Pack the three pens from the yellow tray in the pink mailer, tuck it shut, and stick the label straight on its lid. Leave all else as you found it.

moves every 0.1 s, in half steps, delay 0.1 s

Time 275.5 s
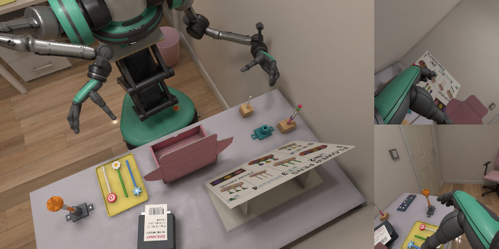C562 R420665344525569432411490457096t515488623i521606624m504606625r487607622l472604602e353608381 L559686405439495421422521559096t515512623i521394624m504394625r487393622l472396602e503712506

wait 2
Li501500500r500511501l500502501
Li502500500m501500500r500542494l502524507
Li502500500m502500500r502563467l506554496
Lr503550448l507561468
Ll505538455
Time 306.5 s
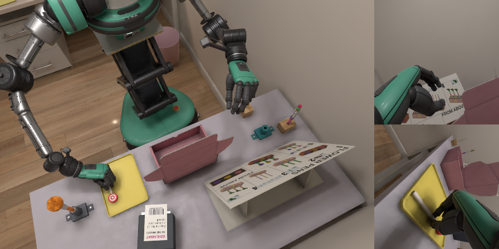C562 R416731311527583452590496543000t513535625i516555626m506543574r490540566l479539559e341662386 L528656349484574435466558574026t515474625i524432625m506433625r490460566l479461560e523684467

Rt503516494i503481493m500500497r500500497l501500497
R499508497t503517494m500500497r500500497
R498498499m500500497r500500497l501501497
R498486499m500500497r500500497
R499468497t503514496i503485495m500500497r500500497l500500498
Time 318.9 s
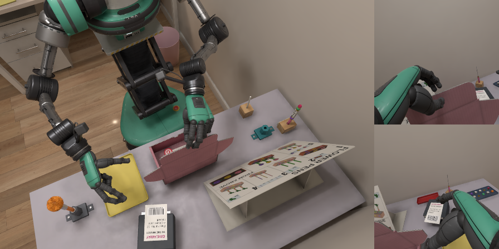C562 R447677302577564500500500400096t515488623i523604625m506606625r490540566l479539559e357678387 L495667326482578441464551578019t515470624i524435625m506436625r490460566l479461559e519673450

Li500504500
Lt500494498i499503499m500502499
Lt501488496i499506498m500505498r500500497l500499498
Lt501486495i499506498m500506497l501500497
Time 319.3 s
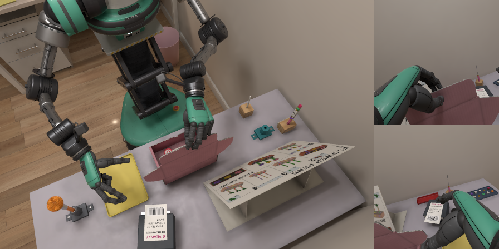C562 R447677302577564500500500400096t515488623i523604625m506606625r490540566l479539559e357678387 L495668326482578441464551578006t516462623i523440624m506441624r490460565l479461559e518674450

Lt501486495i499507498m500507497r500500497l501499497
Li499507498r500500497l501499498
Lr500500497l501499498
Lt501490496i499508497m499504498r500500497l500500498
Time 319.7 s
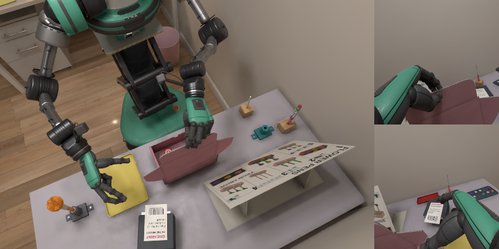C562 R447677302577564500500500400096t515488623i523604625m506606625r490540566l479539559e357678387 L495668326482578441464551578000t516458622i523442624m507444623r490460561l479460555e518674450

Lt501489496m499505498r500500497l500500498
Ll500500498
Lr500499498l500499498
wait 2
Li499508497r499499499l500499499
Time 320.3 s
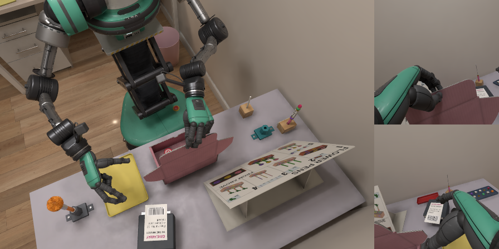C562 R447677302577564500500500400096t515488623i523604625m506606625r490540566l479539559e357678387 L495668326482578441464551578000t516458622i524442624m506445623r490459557l478458551e518674450

L499498502
hold
Lr500498499
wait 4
Rt500504501i500499500m500499500 L495502515484500492500
Rt500512502i500493501m500493500 L488506528465500485500
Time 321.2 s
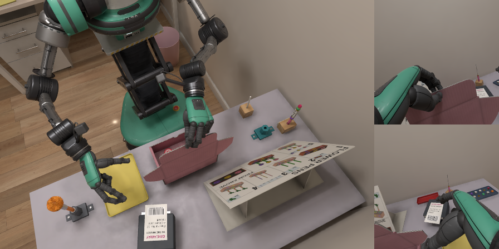C562 R447677302577564500500500400096t515488623i523604625m506606625r490540566l479539559e357678387 L495668326482578440464551578000t516458622i524442624m506445623r490457556l478458551e518674450

Rt500517501i500489500m500488500 L483512536456500480500
Rt500514500m500488500 L483514536454500480500e465572562
Rt500511500m500488500 L487518531454498480500e445574559
Rt500511500i500494499m500488500 L489522526454500480500t500489496i498510497
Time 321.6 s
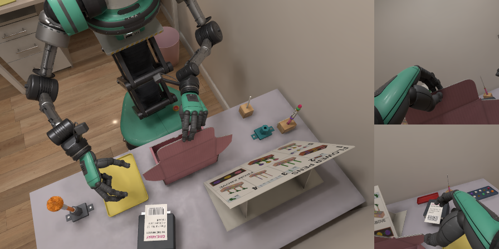C562 R447677303577564500500500400070t515506624i523592625m506592625r490540566l479539559e357678387 L492670333493555417474579555000t517458622i524441625m506445623r490457556l478458551e512690464

Rt500514500i500489500m500488500 L490526522456500480500
Rt500513500i500488500m500488500 L491532520462500482500
Rt500510500i500488500m500488500 L491540520471498486500t499490496i498513495m500507497
Rt500508500i500488500m500488500 L493548521481498489500
